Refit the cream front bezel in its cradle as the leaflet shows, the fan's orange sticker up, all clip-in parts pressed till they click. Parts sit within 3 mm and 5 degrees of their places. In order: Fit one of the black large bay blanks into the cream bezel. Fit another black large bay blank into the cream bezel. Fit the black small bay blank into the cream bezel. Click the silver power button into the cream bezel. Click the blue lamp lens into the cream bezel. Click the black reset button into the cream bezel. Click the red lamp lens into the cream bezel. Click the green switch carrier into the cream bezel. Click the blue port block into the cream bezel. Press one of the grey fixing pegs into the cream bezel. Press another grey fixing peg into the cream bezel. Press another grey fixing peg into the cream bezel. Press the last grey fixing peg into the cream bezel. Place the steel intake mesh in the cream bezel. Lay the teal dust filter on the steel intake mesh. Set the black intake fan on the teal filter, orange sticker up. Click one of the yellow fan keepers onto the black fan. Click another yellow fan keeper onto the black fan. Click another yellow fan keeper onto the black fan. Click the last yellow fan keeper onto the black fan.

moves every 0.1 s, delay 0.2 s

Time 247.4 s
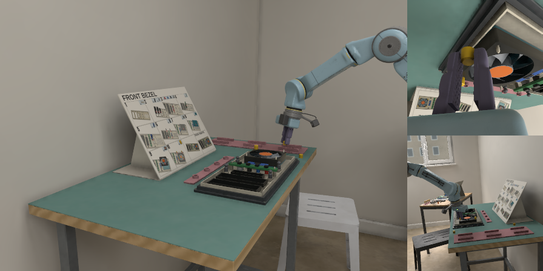C513 R571577552480598495532501405014e636492509

R498512493
R500512500
hold
hold
hold
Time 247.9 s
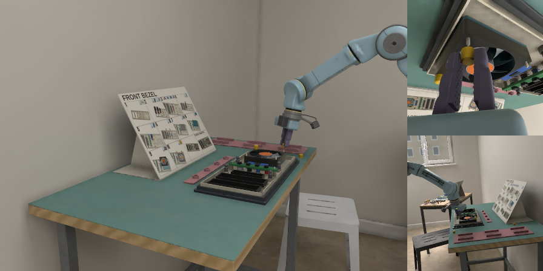C513 R569578545480598494532501405014e636490504

R499504500500500501500
R498508500
R499510500
R499510499
R500510499
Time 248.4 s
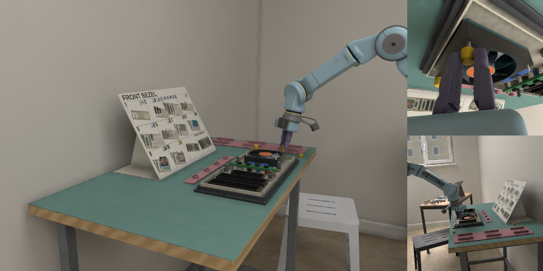C513 R568581545479598494532501405014e636491504

R500510500
R500509500
hold
hold
R500503500
R500498500
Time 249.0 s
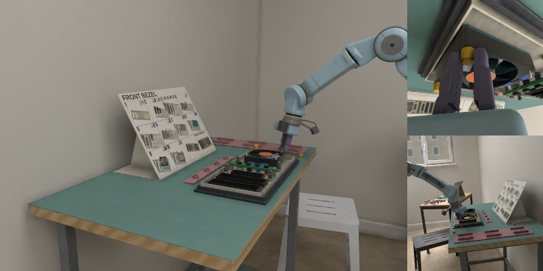C513 R568583545479598495532502405014e635492505

R500497500
hold
R500497500
hold
hold
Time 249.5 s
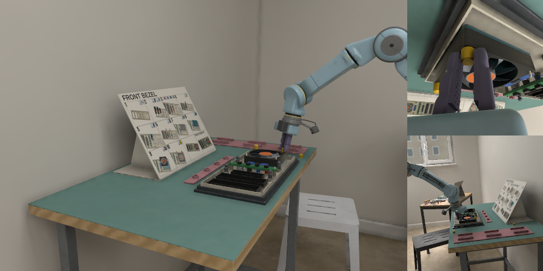C513 R568583545480598494532501405014e635492505

hold
hold
hold
R500500500
R500502500500500501510
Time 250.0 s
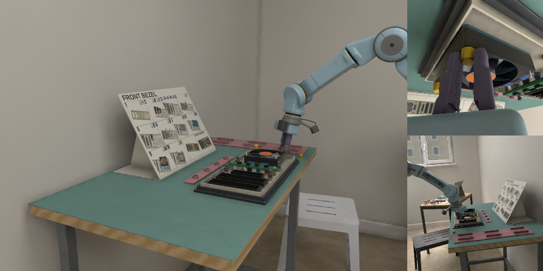C513 R568582545480598494532501405014e635492505

R500501500500500501507
hold
hold
R500499500
R501492500
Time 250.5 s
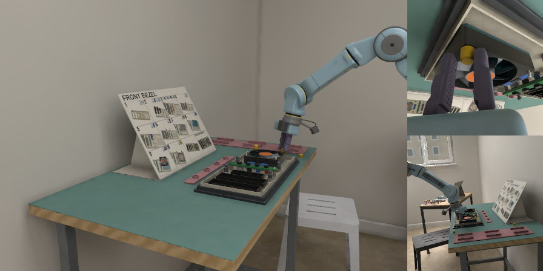C513 R568583545479598494532501405021e635492505

R503485501
R512486508500500500503
R523493518500500499506
R531502526e512495510
R534507528
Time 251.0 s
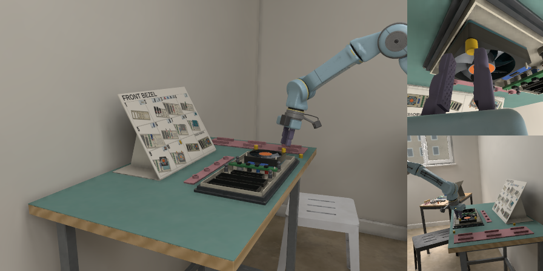C513 R572578547479598494532502405026e638489505

R533510528
R530510526500500499500
R519513516
R509515507
R502510502
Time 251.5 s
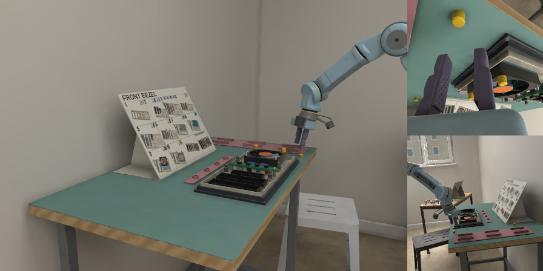C513 R590583562480598494532501405027e645488513

R500503500
R500500500
hold
R500501500
R500507501
R499514501
R499516501
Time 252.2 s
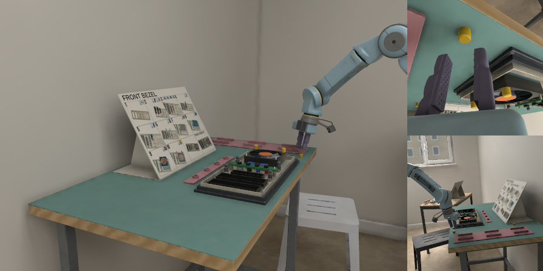C513 R590586563480598494532501405027e644489515

R500514500501500500493
R500510501
R499507501
R499504502
hold
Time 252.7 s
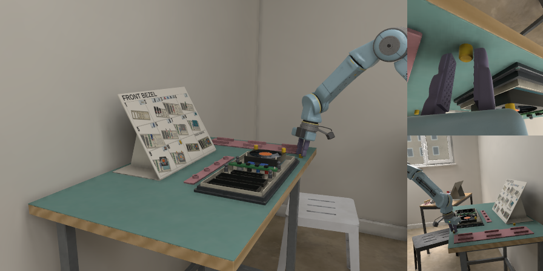C513 R590593563481598495532502405020e641492517

R500500500
R500500500500500500480
hold
hold
hold
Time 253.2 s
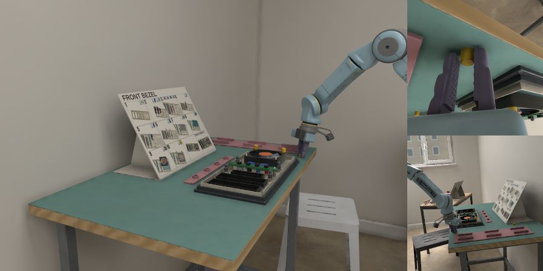C513 R590594563481598495532502405014e641492518

hold
hold
R500498500
R500490500
R499481498
